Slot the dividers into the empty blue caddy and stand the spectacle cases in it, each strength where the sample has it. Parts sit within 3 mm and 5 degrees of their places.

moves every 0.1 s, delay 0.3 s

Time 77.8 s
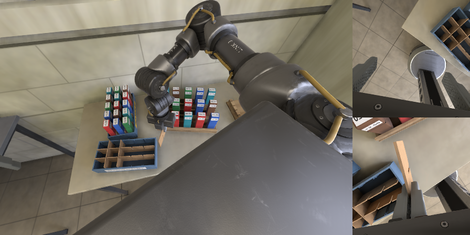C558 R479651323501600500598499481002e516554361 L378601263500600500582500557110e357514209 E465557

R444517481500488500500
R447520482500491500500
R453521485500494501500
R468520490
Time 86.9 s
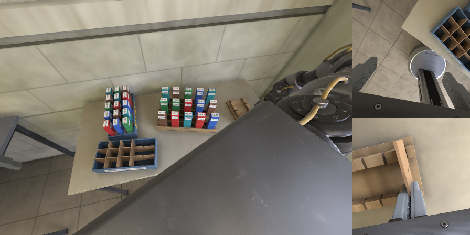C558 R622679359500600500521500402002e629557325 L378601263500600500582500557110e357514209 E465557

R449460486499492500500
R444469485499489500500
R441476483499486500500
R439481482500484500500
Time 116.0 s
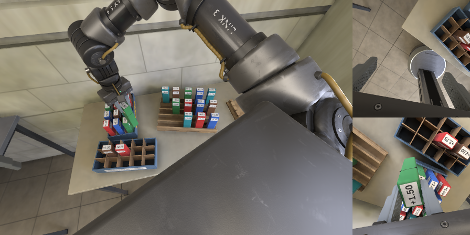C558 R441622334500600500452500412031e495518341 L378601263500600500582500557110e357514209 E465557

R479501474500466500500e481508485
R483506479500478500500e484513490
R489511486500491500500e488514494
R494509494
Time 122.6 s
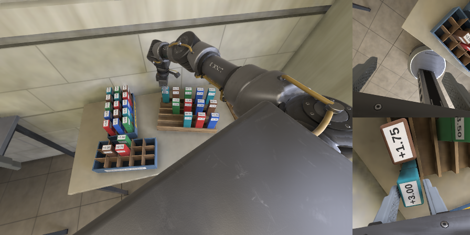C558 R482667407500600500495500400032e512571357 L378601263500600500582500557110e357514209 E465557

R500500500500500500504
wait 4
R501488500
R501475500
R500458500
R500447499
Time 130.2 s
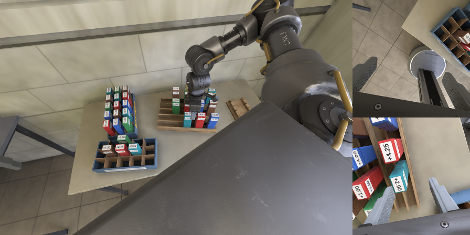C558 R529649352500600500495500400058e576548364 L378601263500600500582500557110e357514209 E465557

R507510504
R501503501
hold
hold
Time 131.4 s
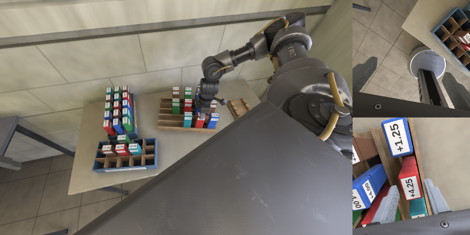C558 R536665356500600500494500400043e585560361 L378601263500600500582500557110e357514209 E465557

hold
R500500500500500500484
hold
hold
hold
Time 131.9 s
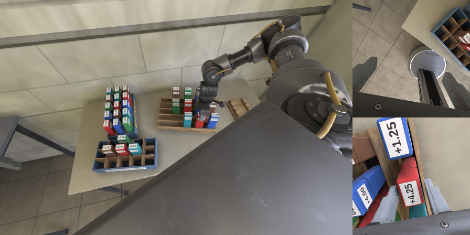C558 R536667356500600500494500400043e584561361 L378601263500600500582500557110e357514209 E465557

R500500500500500500493
hold
hold
hold
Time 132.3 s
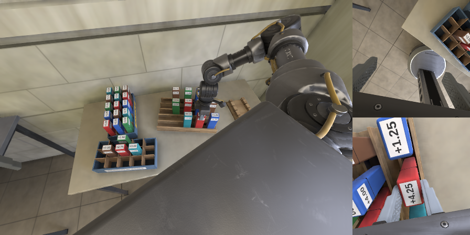C558 R535667356500600500494500400031e584561361 L378601263500600500582500557110e357514209 E465557

R500488500
R500474500
R500457500e510475498
R500445499e511468496 Le500500500
R500437499e512465495
R500435499e511467493
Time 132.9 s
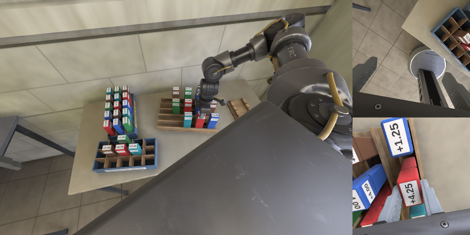C558 R535660356500600500494500400031e587555360 L378601263500600500582500557110e357514209 E465557

R500438500e508463492
R499445499e503464493
R486455491e488463499
R472466482500499500500e470462504
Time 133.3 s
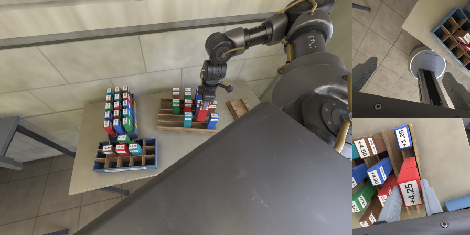C558 R535633356500600500494500400031e592540357 L378601263500600500582500557110e357514209 E465557

R459477473500498499500e452467510
R448483467500498500500e437472511
R444490463500498500500e429477510
R444493463499497500500e426481504
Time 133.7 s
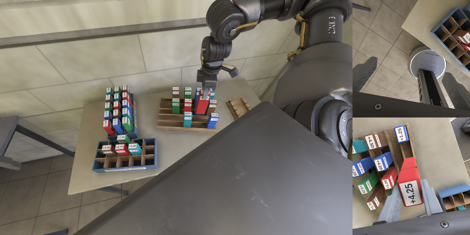C558 R527616351500600501495501400031e580525358 L378601263500600500582500557110e356514209 E465557

R445495463499497500500e426485499
R446497463499498501500e427489493
R444499462500498501500
R443501462500497501500
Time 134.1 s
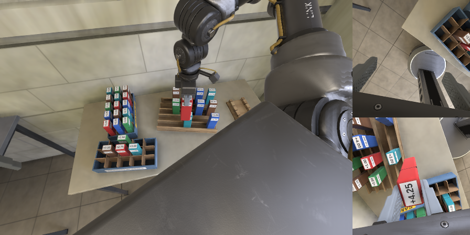C558 R505611336501600500499500400031e550516360 L378601263500600500582500557110e357514209 E465557

R444503463500497501500
R444504463500497501500e437502474
R445507463e439505470
R448510464500498501500e444509469
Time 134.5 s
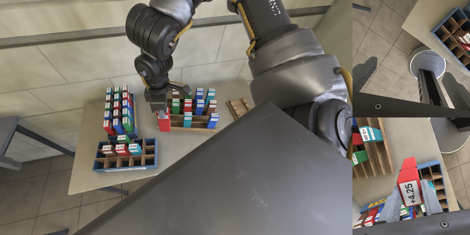C558 R481612320501600500502500400031e518515354 L378601263500600500582500557110e357514209 E465557

R451515467499498501500e450514470
R456520471499498501500
R471522482
R487520493
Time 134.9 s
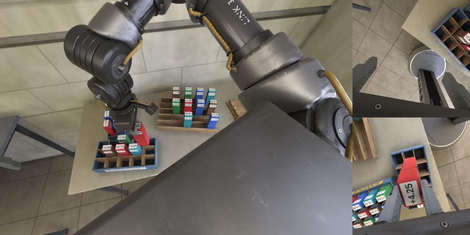C558 R458615304501600500506500400031e494519341 L378601264500600500582500557110e357514209 E465557

R497513499
hold
hold
hold
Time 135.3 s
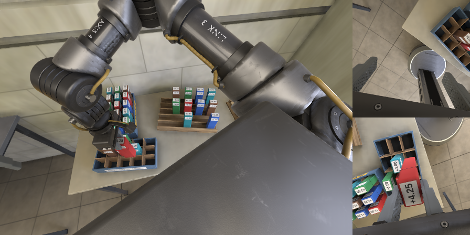C558 R447624297500600500507500400031e486525336 L378601264500600500582500557110e357514209 E465557

R500511500
R500525500
R500540501
R500551501
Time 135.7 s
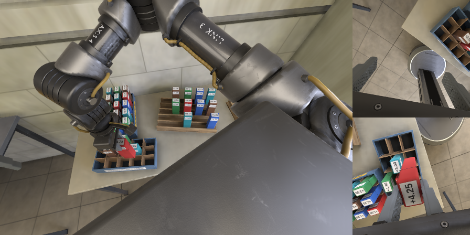C558 R447624297500600500507500400031e484527336 L378601263500600500582500557110e357514209 E465557

R501558500
R501559500
R500552499
R500542499e499540498
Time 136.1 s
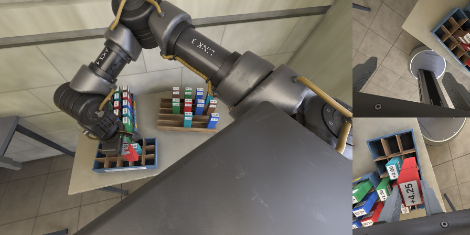C558 R447646297500600499507499400031e481544336 L378601263500600500582500557110e357514209 E465557

R501528500e502530500
R501517501e502518500
R500508501e500507499
R501504499500500500510e499505498
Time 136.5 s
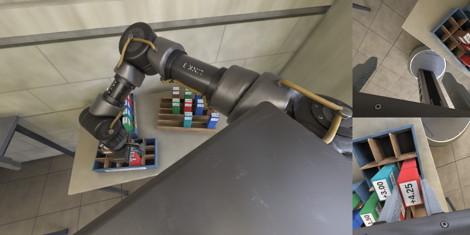C558 R447663297500600500507500400031e480560335 L378601263500600500582500557110e357514209 E465557

R501501499500500499508
hold
hold
hold
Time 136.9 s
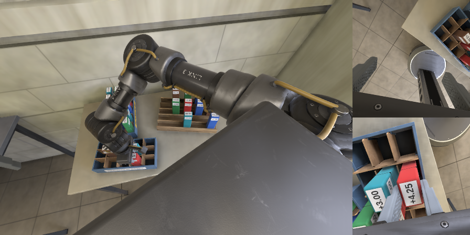C558 R447667297500600500507500400040e480563335 L378601263500600500582500557110e357514209 E465557

hold
hold
hold
R500489500
R500477501
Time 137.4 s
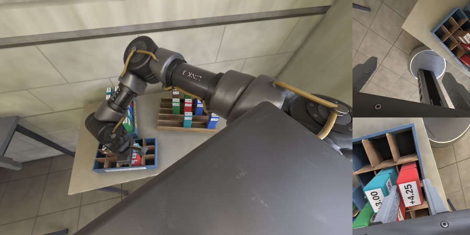C558 R447668297501600500507500400039e480563335 L378601263500600500582500557110e357514209 E465557

R505470503
R513469507500500500519
R528473515500501500500
R542478523
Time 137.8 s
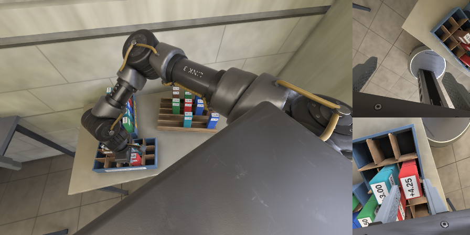C558 R448660298501600500506500400039e481557337 L378601263500600500582500557110e357514209 E465557

R551484528500501500500
R555488530500502500500e546483534
R555491529
R555492529500502499500
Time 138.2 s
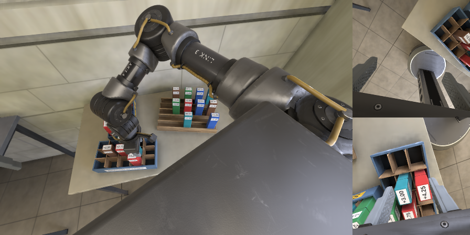C558 R467649308500600500505500400058e494549349 L378601263500600500582500557110e357514209 E465557

R555494529500502499500
R555495530500502500500
R555497530500502500500
R556498530500502499500
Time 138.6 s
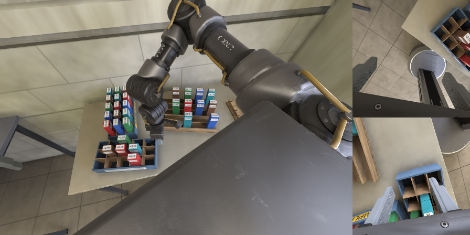C558 R487647319500600500502500400058e517545361 L378602263500600500582500557110e357515209 E465557

R556499530500502499500e580507508
R555500529500502500500e586507501
R555502529500502500500
R554503529500502500500e582510484
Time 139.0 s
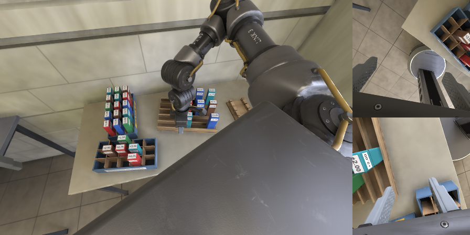C558 R514645333500600500499500400058e549545367 L378601263500600500582500557110e357514209 E465557

R554505529500503499500e581515477
R554507529e574513472
R550511527501502500500e558507472
R545515524
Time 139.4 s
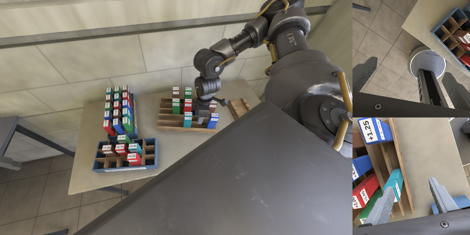C558 R534646344500600499496499400058e585548361 L378600263500600500582500557110e357514209 E465557

R530516516
R517515509e513511491 Le500500500
R506509505e504508496
Re500503499
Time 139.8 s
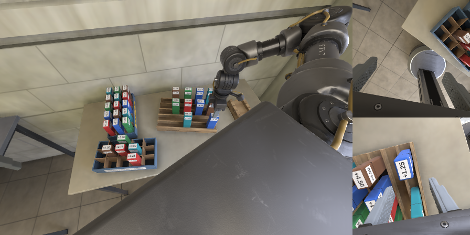C558 R552652354500600500494500400058e605553350 L378601263500600500582500557110e356514209 E465557

hold
R500500499
R500501499
R501508499
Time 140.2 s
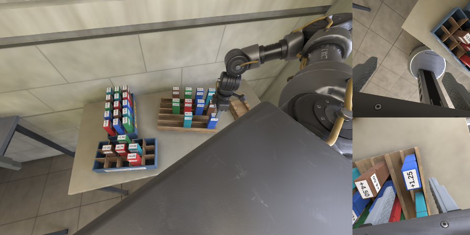C558 R554654355500600500494500400058e607554349 L378601263500600500582500557110e357514209 E465557

R501515500499500500485
R500521500
R500523500500500500500
R500520499
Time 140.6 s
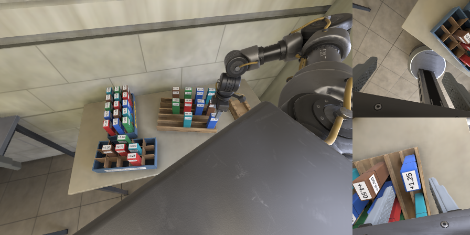C558 R554658355500600500494500400054e606556350 L378601264500600500582500557110e357514209 E465557

R500514500
R500507500
hold
R500500499
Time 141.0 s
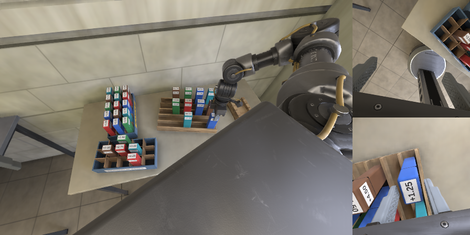C558 R554666355500600500494500400043e603559351 L378601263500600500582500557110e357514209 E465557

R500500499500500500484
hold
hold
hold
hold
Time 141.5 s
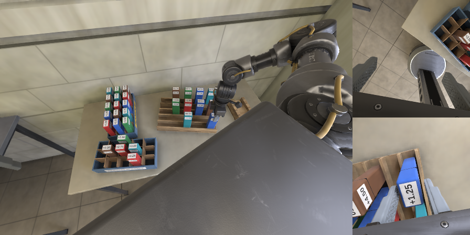C558 R554667355500600500494500400035e603560351 L378601263500600500582500557110e357514209 E465557

R500500500500500500493
R500500500500500500504
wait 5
R500489500
R500476500
R499461500
R497450499
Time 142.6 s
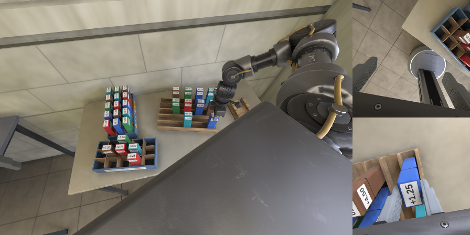C558 R555665355500600500494500400031e603559351 L378601263500600500582500557110e357514209 E465557

R489444497
R481443495
R470447493e476470515
R460454491e463462521
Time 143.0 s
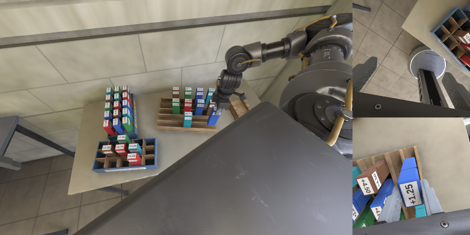C558 R552646354499600500494500400031e607552349 L378601263500600500582500557110e357514209 E465557

R452461489500499499500e449457523
R449467487500498499500e445461521
R445471486500498500500e439464517
R443477485
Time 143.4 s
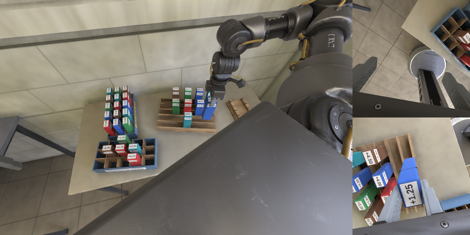C558 R537626351500600500495500400031e593538356 L378601263500600500582500557110e357514209 E465557

R442482485499498501500
R441486485
R441490485500498500500
R440491485e433487496
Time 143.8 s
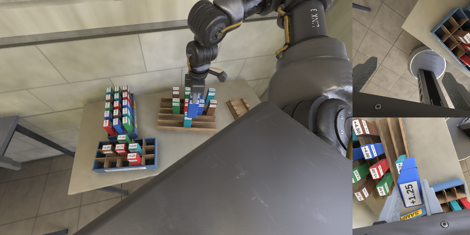C558 R513615345500600500497500400031e567525362 L378601263500600500582500557110e357514209 E465557

R439493485500498501500e437490492
R439495484500498501500e440494489
R440498485500498501500e441498486
R440500485500498501500
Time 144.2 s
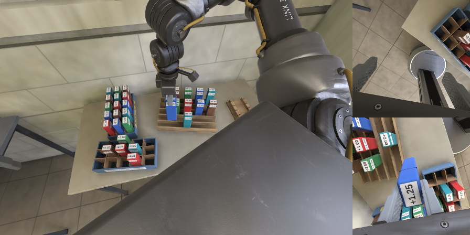C558 R488612338501600500500500400031e539520361 L378601263500600500582500557110e357514209 E465557

R440501485500498501500
R440503485500498500500
R440505485
R440507485501498501500
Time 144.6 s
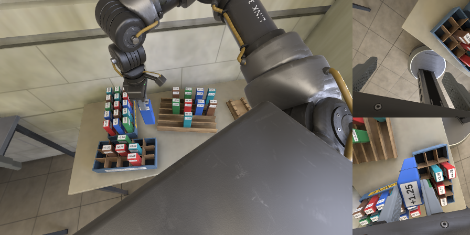C558 R461612332500600500503500400031e514520354 L378601263500600500582500557110e357514209 E465557

R440510485501498501500
R442512486
R446515488500499501500
R453518489
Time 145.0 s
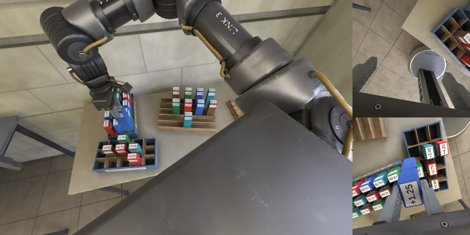C558 R436615325501600500505500400031e491525341 L378601263500600500582500557110e357514209 E465557

R468519493501499501500
R483516497
R494510501
hold
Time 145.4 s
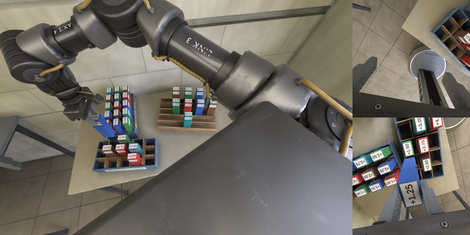C558 R416622320501600500507499400031e475533326 L378601264500600500582500557110e357514209 E465557

hold
hold
R500511499
R499524499499500500500
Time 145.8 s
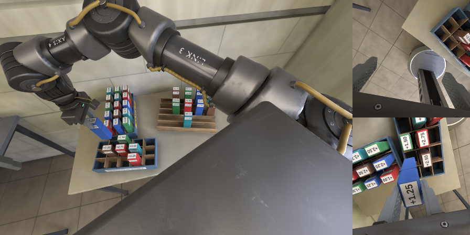C558 R414624320500600500507500400031e473535324 L378601263500600500582500557110e357514209 E465557

R500540500
R500551501500500500500
R500559500
R500559500e495547491
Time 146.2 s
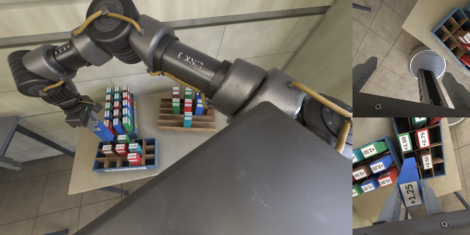C558 R414634320500600499507499400031e472542325 L378601264500600500582500557110e357514209 E465557

R500552500e498548491
R501542499e500540491
R501530500e499526491
R501518501
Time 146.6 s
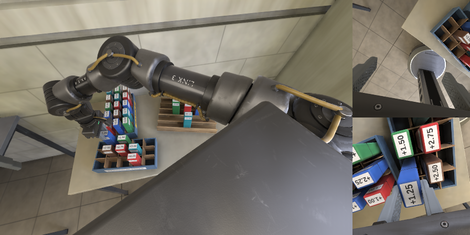C558 R414658320500600499507499400031e470561321 L378601263500600500582500557110e357514209 E465557

R500508500
R500503500500500500510
R500501500500500500508
hold
